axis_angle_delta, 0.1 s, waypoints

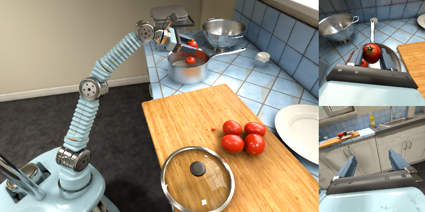R 327 -274 943, 80 59 -7, 59 -81 -4, 94. L 323 796 1053, 59 69 -42, 64 -72 -27, 49. Camera 701 100 1430, -48 55 -68, 80 60 -6

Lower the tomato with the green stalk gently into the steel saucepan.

right position: 0.0 0.0 0.0
left position: 2.2 1.6 -2.7; rotation: 0.24 0.24 -0.94 9.0; gripper: 4.7
